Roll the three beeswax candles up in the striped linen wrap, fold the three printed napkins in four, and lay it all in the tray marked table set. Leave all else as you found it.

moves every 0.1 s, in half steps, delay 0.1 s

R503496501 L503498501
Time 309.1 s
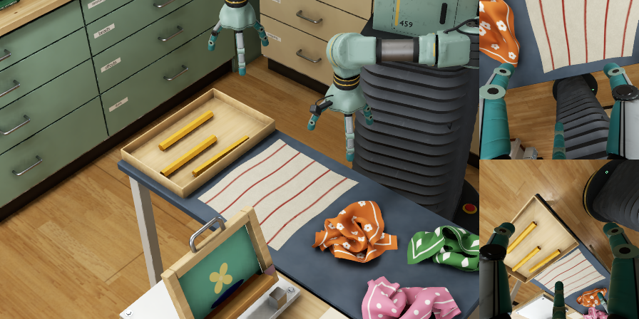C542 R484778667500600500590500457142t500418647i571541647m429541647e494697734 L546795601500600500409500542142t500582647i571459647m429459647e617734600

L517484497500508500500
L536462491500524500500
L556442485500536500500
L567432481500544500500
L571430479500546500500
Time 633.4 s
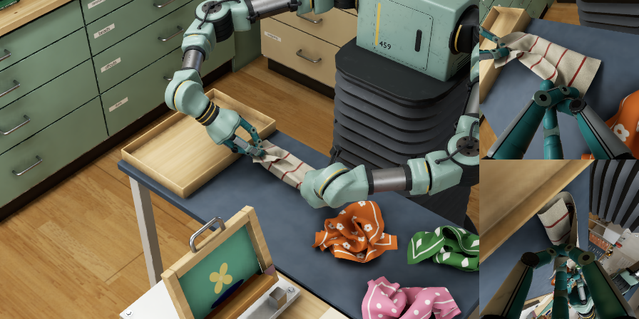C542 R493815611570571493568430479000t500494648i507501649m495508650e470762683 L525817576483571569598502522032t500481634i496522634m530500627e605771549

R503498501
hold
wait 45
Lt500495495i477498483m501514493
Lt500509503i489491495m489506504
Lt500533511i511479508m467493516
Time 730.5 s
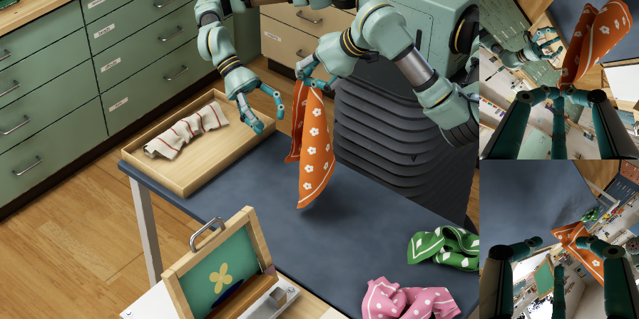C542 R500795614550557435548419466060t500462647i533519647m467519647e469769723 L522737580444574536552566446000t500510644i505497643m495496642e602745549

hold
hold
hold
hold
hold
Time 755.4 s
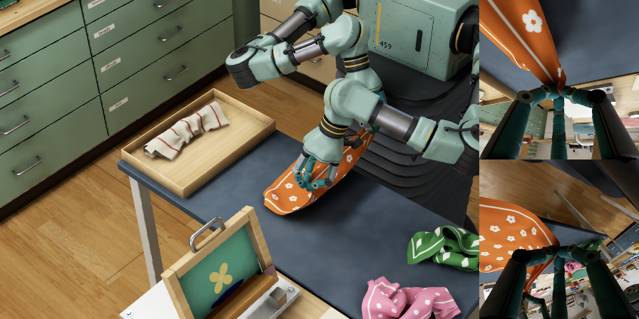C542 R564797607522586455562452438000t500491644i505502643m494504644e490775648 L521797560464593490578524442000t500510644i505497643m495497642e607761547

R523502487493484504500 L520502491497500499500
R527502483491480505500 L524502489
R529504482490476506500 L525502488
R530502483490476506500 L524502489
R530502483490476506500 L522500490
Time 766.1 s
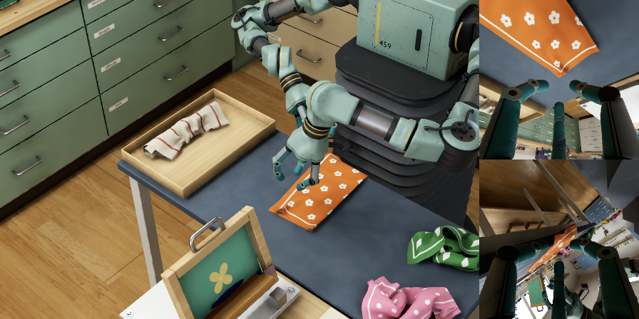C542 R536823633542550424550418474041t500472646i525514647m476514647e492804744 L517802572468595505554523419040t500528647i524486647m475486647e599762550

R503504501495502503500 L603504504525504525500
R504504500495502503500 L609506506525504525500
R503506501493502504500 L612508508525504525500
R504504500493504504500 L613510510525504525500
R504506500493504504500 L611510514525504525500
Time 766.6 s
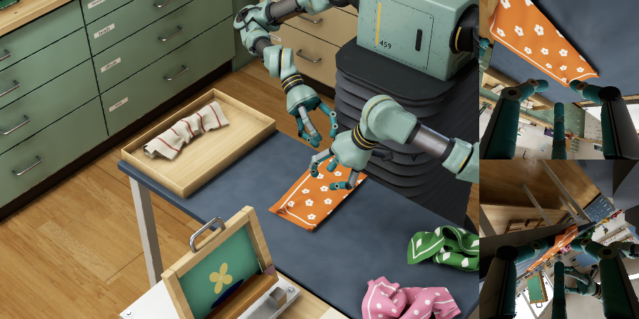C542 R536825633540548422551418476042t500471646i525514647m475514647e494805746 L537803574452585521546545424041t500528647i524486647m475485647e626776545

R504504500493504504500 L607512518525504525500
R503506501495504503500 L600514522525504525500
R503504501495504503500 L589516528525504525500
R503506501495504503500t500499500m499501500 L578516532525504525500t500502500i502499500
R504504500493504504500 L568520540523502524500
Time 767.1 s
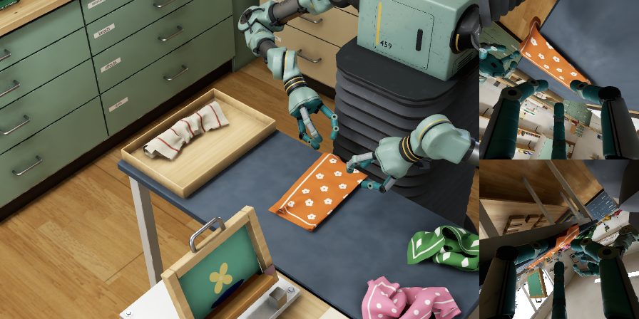C542 R537826633537546419553418478042t500471646i525514647m475514647e497807748 L556806579439571536535565432042t500528647i524486647m475485647e656787549

R504506500 L562524545517500522500
R504504500495502503500 L560532549512500521500
R504506500495502503500 L558538550509500520500
R504506500495504503500 L554544548509500520500
R504506500495504503500 L550548545511498519500
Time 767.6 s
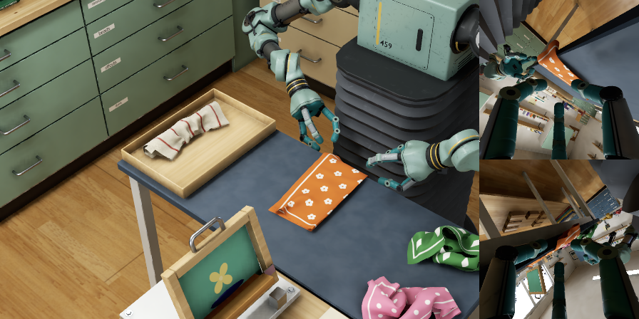C542 R537827633535543417554418480043t500470646i525514647m475515647e499809749 L568812588430556543523576439044t500530647i526485647m475485647e677791559

R504506500493504504500 L542548538511498519500
R504506500 L532546533509498520500
R503506498495502503500 L521542525504492516500
R503506498 L513538520500484512500
R503504498497502502500 L506534519496478509500
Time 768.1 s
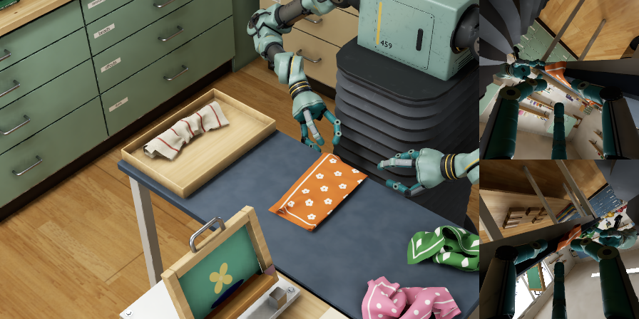C542 R538829632532541414555419482043t500470646i525514647m475515647e503811750 L575821595422544544515582444044t500530647i526485647m475485647e690792569

R503504498497502502500 L501530522494476510500
R503504498497502502500 L497528523494476510500
R503504498497502502500 L493526525494476510500
R503504498e519516501 L489524525494476510500
R503504498498502501500e521518500 L486522524496478509500
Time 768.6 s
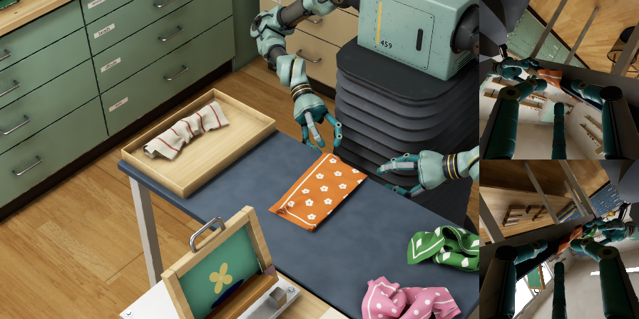C542 R538830631531539413556419483043t500470646i525514647m475515647e505813751 L574828598413540529518581444044t500530647i526485647m475485647e695797577

R503502501498502501500 L489514518497482506500
hold
hold
hold
hold
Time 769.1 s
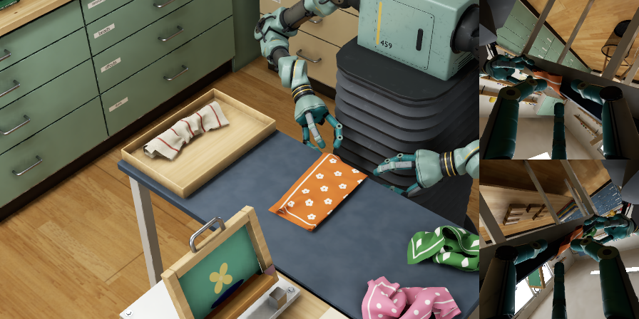C542 R539831631530538413556419483043t500470646i525514647m475515647e508816751 L572830600409537520521580444044t500530647i526485647m475485647e696808588

hold
hold
L501498502
R499498503 L499500503
hold
hold
L501498502
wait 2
R500498500 L500498500
R495498496 L495498496 B497500500
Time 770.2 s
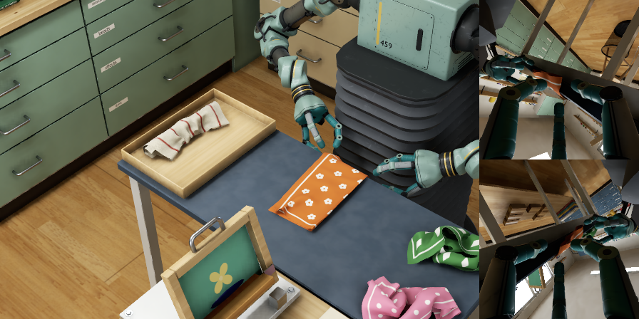C542 R538831631530538413556419483043t500470646i525514647m475515647e508815751 L572831601409537520521580444044t500530647i526485647m475485647e696808588

R490498490 L490498490 B493500500
R487496485 L488496486 B490500500
R483496482 L483496482 B488500500
R478496478 L478498478e475504475 B486500500
R477498476 L476498474 B486500500
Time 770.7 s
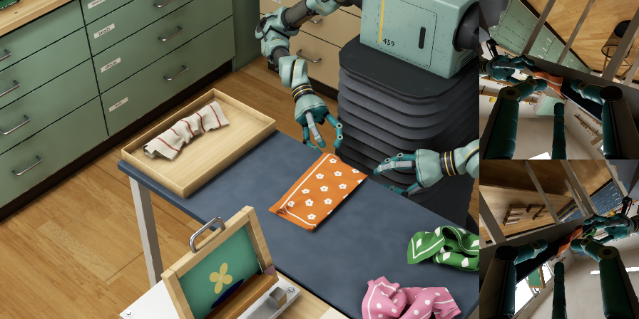C542 R539831632529538412556419483043t500470646i525514647m475515647e509816752 L573831601409537520521580444044t500530647i526485647m475485647e696809589

R478498478 L478498478 B488500500
R482498480 L482498480 B490500500
R485498485 L485498485 B493500500
R491498491
hold
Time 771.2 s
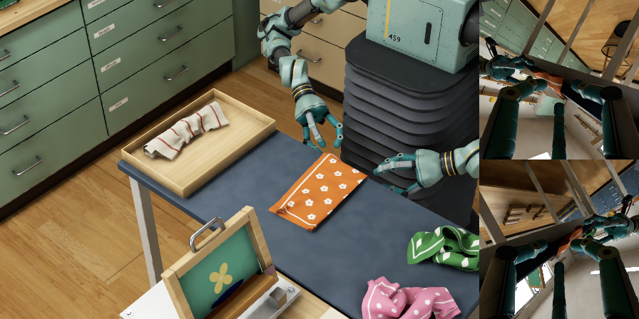C542 R539831632530538413556419483043t500470646i525514647m475515647e510816752 L573831601409537520521580444044t500530647i526485647m475485647e696810590

L499498498
hold
hold
hold
hold
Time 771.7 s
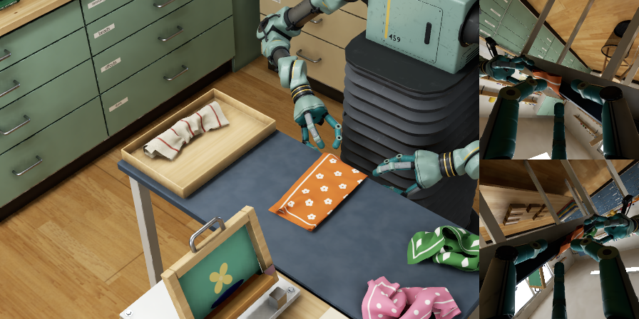C542 R538831631530538413556419483043t500470646i525514647m475515647e510816751 L572831600409537520521580444044t500530647i526485647m475485647e696810589

hold
R505500497t500497500i503502500m497501500 L497500504t500504500i504498500m495497500
R508502493 L494504506t500507500i506497500m493496500
R512502489498502501500 L489506509
R511502487 L487506510i503498499
R513502486499502503500 L485506511
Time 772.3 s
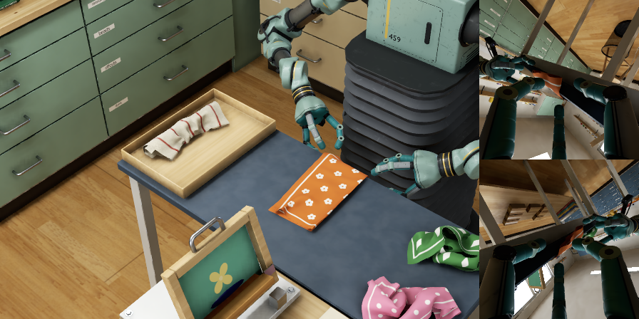C542 R539831630529538412556419484049t500468646i528516647m472516647e511818750 L571831601409537520521580444056t500536647i531482647m469482647e695811590

R513502486 L485504511
R513500486499500503500 L484504512
R512500484498500501500 L484502512
R514498483 L478500514
R514498481498502501500 L477498515
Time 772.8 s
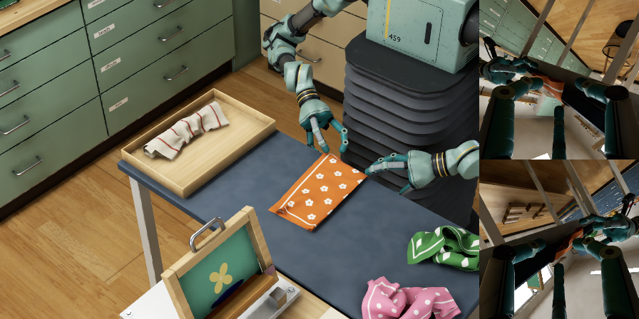C542 R541832627528538412557420484049t500467646i528516647m472516647e514822747 L568833603409537520521580444058t500537647i532482646m468481647e691816592

R516498480 L471498518
R516498480 L471496518
R515496482500500500500 L476498518
R513496486t500504500i496498500m505497500 L481498515t500494499i497502500m504502499
Rt500505500i495497500 L489496509i496502500m505503499
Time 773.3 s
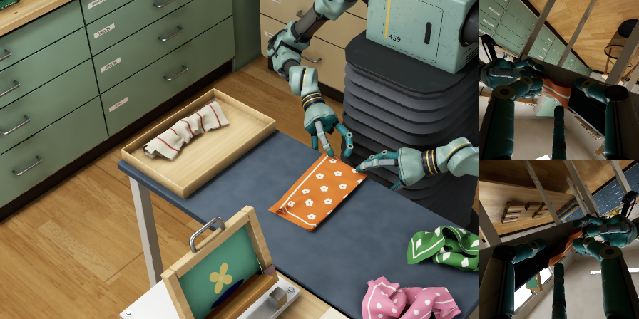C542 R544832623527537411557420484049t500467646i528516647m472516647e517826742 L562833606409537520521580444058t500537647i532482646m468481647e685822595

R505496497 Lt500494500i496502500m505503500
R503494501t500503499i496497498m505497498e491496496 L499494503t500497500i496502500m504502500e495496491
R501492502t500507498i491494496m510495496e490494499 L501492502t500498499i497502499m503502499e497494490
R499492503t500501500i500500501m500501500 L503490501t500492498i490506497m509506497e500494491
R500490504t500499501i502502501m497502501 L504490503t500488496i485509494m515508494
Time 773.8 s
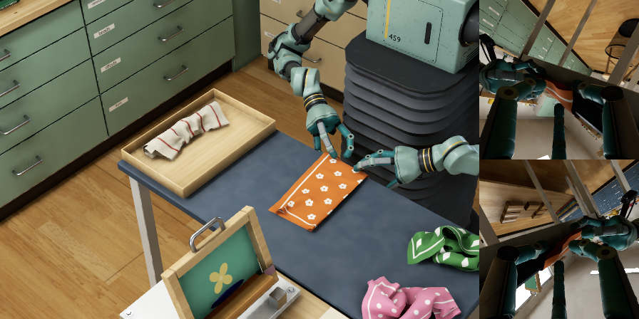C542 R545831622528538411557420484034t500474646i521512645m480512645e517827741 L561832607409537520521580444045t500530646i527484646m474485646e683823594

R500490504i504503502 L504488503
R501488506 L506488503t500494499i494503499m506503499
Lt500499501i501499502m499500502
Lt500502502i504498503m496498503
Lt500502502i503498503
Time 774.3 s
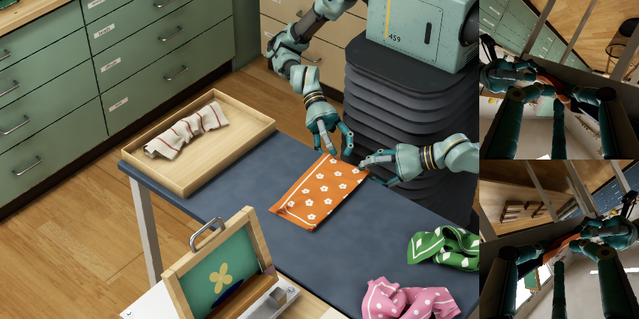C542 R545830622528537411557420484038t500473647i523513647m477513646e516826741 L562831607409537520521580444018t500518643i514492642m486492642e684822594

Li503499502m497498502
Lt500501501i502499502
hold
R499498503t500505500i496497500m507496500 Lt500497499i496502499m503502499
Rm508495500 L502496499t500491496i489506494m511506495
R497496504t500505500i496497500m504497500 L503494498t500485494i482510490m517510491
R497496504t500505500i495498500m504497500 L504494495m515509492
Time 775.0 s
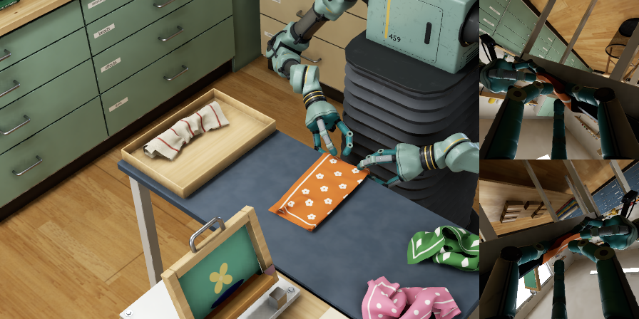C542 R545830623528538412557420484030t500477647i521512647m481511647e516826741 L562831607409537520521580444018t500518644i514492644m485491644e684822594

R497496504t500505500i495498500 Lt500492497i491505495
R497496502t500502499i496498498m504498498 L503494498t500494498i493504497m507505497
R497498502t500507497i490494495m511494495 L503496498t500493498
R495498503t500503499i496498498m504498498 L505496497i492505496m508505496
Rt500506498i493496497m506496497 Lt500491496i491505495m509506495
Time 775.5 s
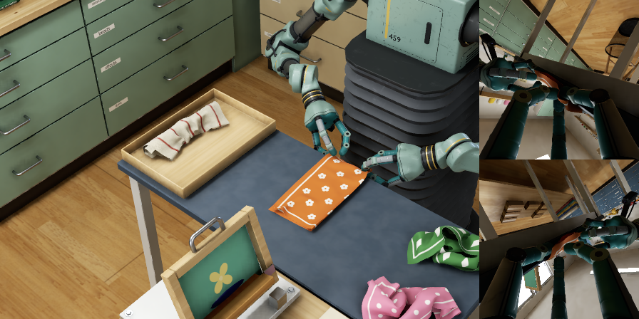C542 R544829623528538412557420484016t500483645i513508645m487507645e516826742 L562830606409537520521580444000t500510643i506496640m494496641e684821593

R497498504t500501502i501500503m499501503 L503498496i491506495
R497500504t500501502 L503500496m510506494
R496500505t500501502i501500503m499501503 L503500496t500490495i490506494
R496502505t500504501i497499501m503499501 L503502498
Rt500505500i496498500m504498500 L503502498m510507493
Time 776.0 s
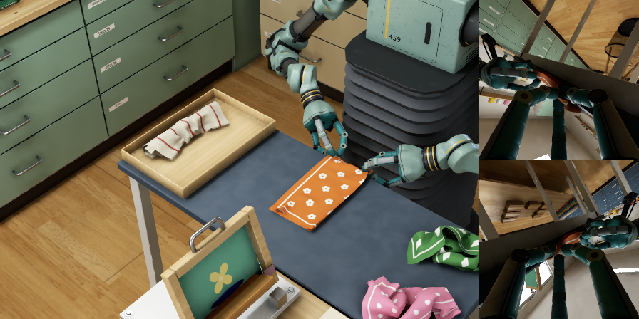C542 R543830623528537411557420484009t500487647i511506646m490506646e515825742 L563830605409537520521580444000t500510643i506496641m494496642e685820593

R499502503t500505500i495497500m504497500 L503502498i490507494m511507493
R498500501t500506500i495497500m505497500 L503502498t500490495
R498500501t500507499i495497499m505496499
Rt500508499i493496499m506495499 Lt500489495i489507493
Rt500506497i495497497m504495497
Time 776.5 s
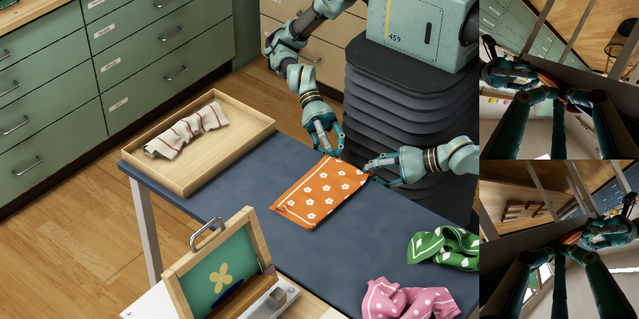C542 R543830624528537411557420484003t500491649i508505648m493506648e515825743 L563831605409537520521580444000t500510644i506496642m494496642e686820593

Rt500513493i487491492m512490492 Lt500489494
Rt500520489i479487485m520486485 Lt500489494m512508492
Rt500523487i475484482m524483482 Li488508492
R501498502i475485482
hold
hold
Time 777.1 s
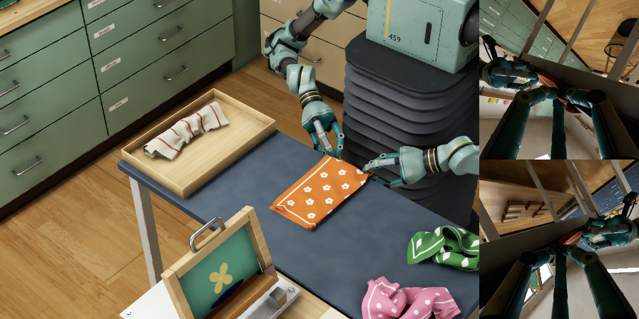C542 R542830624528537411557420484000t500492649i507505648m497505647e515825743 L563831605409537520521580444000t500509644i506496642m494496643e686820593

Rm521484483 Lt500488494
hold
hold
hold
Lm513509492
hold
Lm513509491
Li487509492
Lt500487493
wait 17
R501486502502500499500 L501486502501500497500
R501474502504500495500 L501474502504500495500
R501464502506500494500 L501464502506500494500
R503458501506498494500 L501460502506502494500
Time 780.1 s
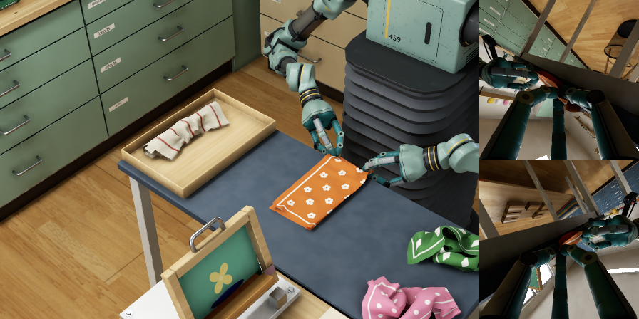C542 R542828624528538412556419483000t500492649i507505648m497505647e514824742 L563829605410538521522581445000t500509645i505496643m494496643e685820592

R501456502508498493500 L500456500507502492500
R500454500510500490500e464484468 L499454498510500490500e474484462
R496452497512500489500 L495450496512500489500
R494450494512500489500 L494450494512500489500
R491450491512500489500 L491448491512500489500
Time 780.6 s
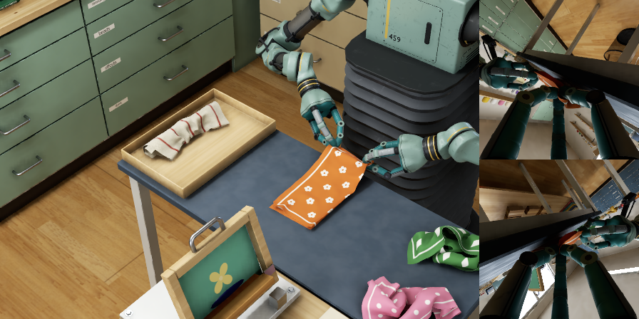C542 R542820623531542415551417478000t500492649i507505648m497505647e509822737 L563820604413543524527583451000t500509645i505496643m494496643e681818586

R489448488512500489500 L489446488512500489500
R488446486512500489500 L485444485512500489500
R488446486512500489500 L485444485512500489500
R490460490 L490458490
hold
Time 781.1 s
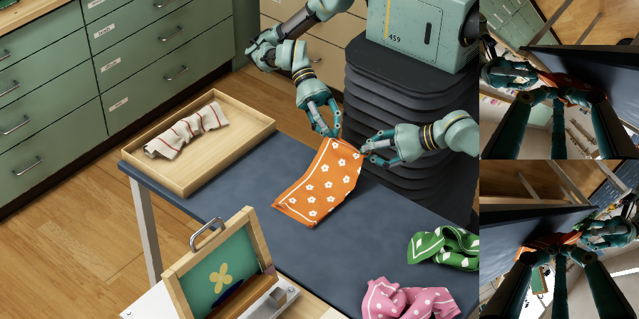C542 R540810621534547418545416470000t500492649i507505648m497505647e501818727 L560810601416547527534584458000t500509645i505496643m494496643e673814577

hold
hold
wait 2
L500498500
hold
hold
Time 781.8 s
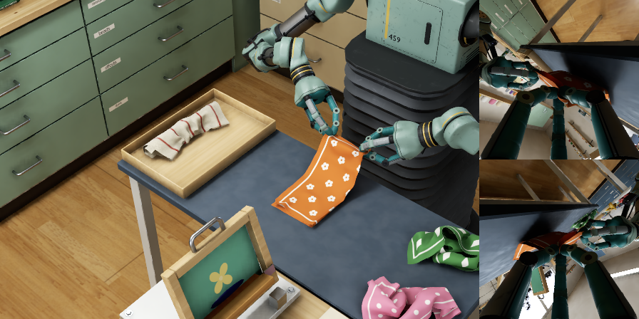C542 R539808620535547419544416469000t500492649i507505648m497505647e499817724 L560808601417548528534584459000t500509645i505496643m494496643e670813575

hold
hold
R501496502502500499500
hold
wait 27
R493478492503500496500 L492476493504500495500
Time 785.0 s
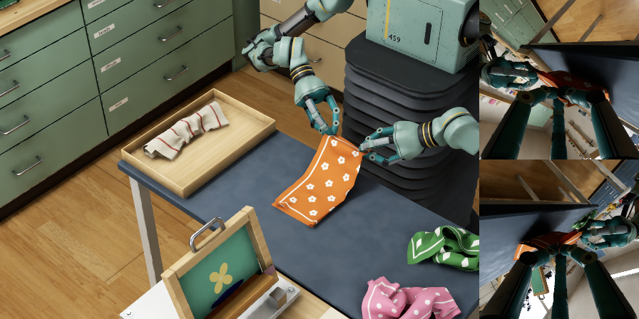C542 R539808620535548419544416469000t500492649i507504648m497505647e499816724 L560808601417548528534584459000t500509645i505496643m494496643e670813575

R485458485507500492500 L485456485509500492500
R478440478512500489500 L477440479512500489500
R475434475514500488500e454450439 L474434478514500488500
R473430476514500488500 L474432478514502488500
R474430478514500488500 L474430478514502488500
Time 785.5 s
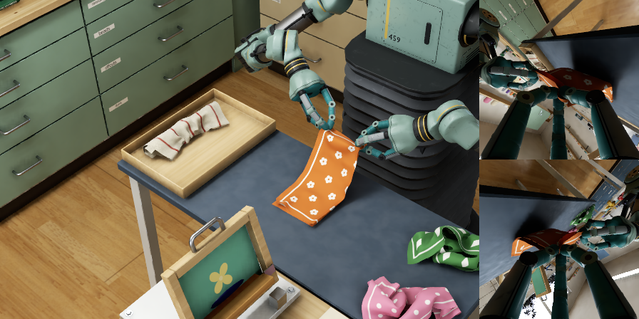C542 R536800616538551422539415464000t500492649i507504648m497505647e494812717 L556800597419551531539585465000t500509645i505496643m494496643e663809569

R475430480514500488500 L474430478514500488500
R473430481513500486500 L473430481514500488500m514509491
R471430482513500486500 L471430482514500488500
R470428483512500489500 L470428483512500489500i487509491
R466428485512500489500 L464428486512500489500m514509490
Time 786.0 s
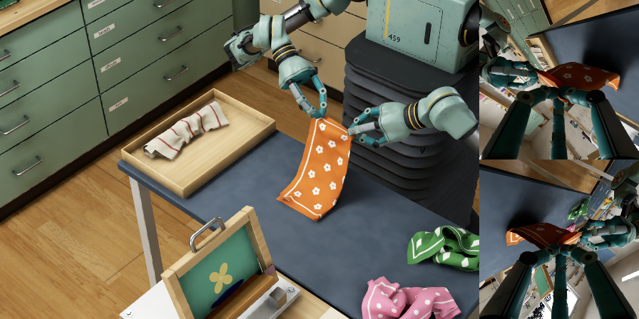C542 R530787612543554427531416455000t500492649i507504648m497505647e487801706 L551786593424554537547584473000t500509645i505496643m494496644e650799561

R463426487510500490500 L463426487510500490500t500486492
R460426490510500490500 L458428491510500490500
R457428492510500490500 L458428494510500490500
R457432497510500490500 L458432498510500490500
R458436498510500490500 L458436498510500490500
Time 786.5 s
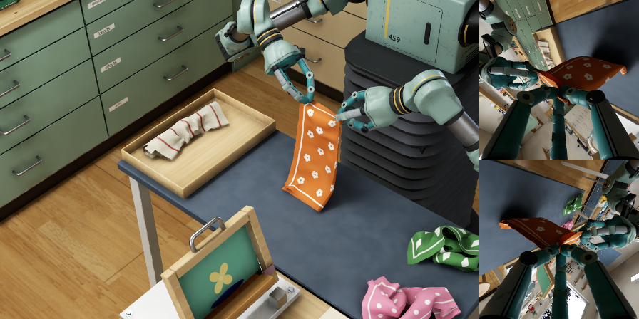C542 R522773609546557432525418449000t500492649i508504648m497505647e482789698 L543773590428556541553582479000t500509645i505496643m494496644e636788556

R458442503510500490500 L460442502509500492500
R460446506509500492500 L460446506509500492500
R457450510508500493500 L457448510508500493500
R458452515506500494500 L457452513506498494500
R454454517506500494500 L455456518506498494500
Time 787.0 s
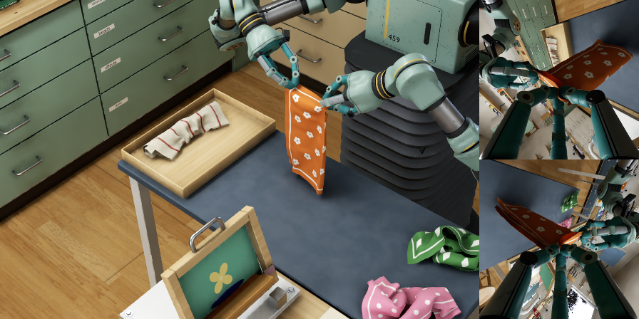C542 R513762610550558436520420443000t500492649i508504648m497505647e478778696 L534762591432558545558580484000t500509645i505496643m494496644e623778554

R454456521506500494500 L454458521506498494500
R454460524508500493500 L452460525506500494500
R455466525506500494500 L455466525506500494500
R468476520504500495500 L468476520
R484486512 L484486512
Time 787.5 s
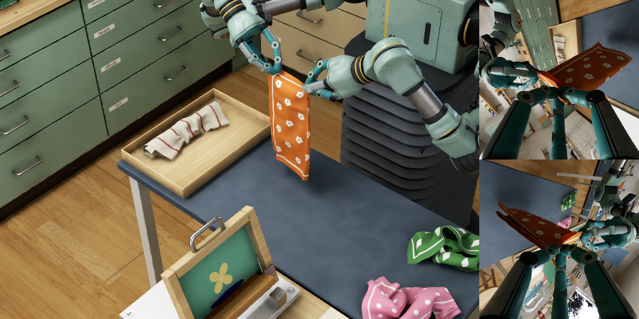C542 R504754614553559439517422440000t500492649i508504648m497505647e476770699 L524754595434559547561578488000t500509645i505496643m494496644e612770556

hold
hold
hold
hold
hold
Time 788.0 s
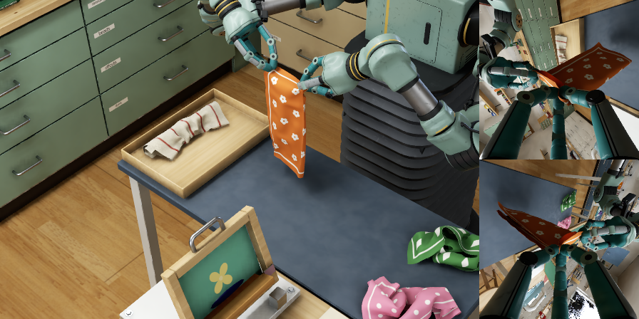C542 R502753615553559439516422439000t500492649i508504648m498505647e475769700 L523753596434559547562578489000t500509645i505496643m494496644e609769557

hold
hold
hold
hold
B501496500
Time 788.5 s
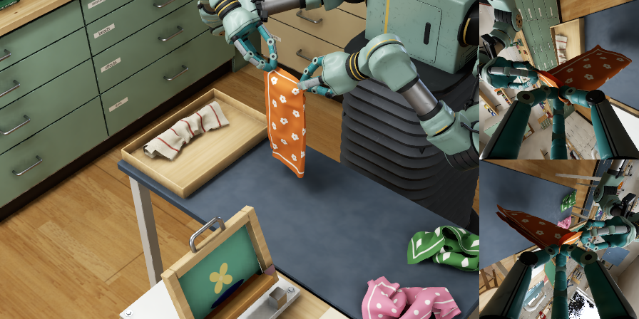C542 R502753615553559439516422439000t500492649i508504648m498505647e475769700 L523753596434559547562578489000t500509645i505496643m494496644e609769557

B505485500
B510470500
B514458500
B517449500
B519444500
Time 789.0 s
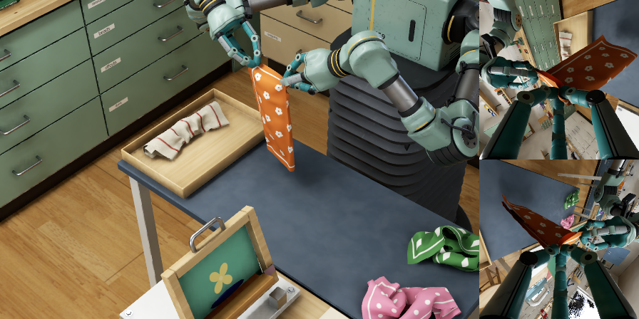C542 R489753620553559439516422439000t500492649i508504648m498505647e465769705 L510753601434558547561578489000t500509645i505496643m494496644e598769562

B519445500
B516452500
B513462500
B509474500
hold
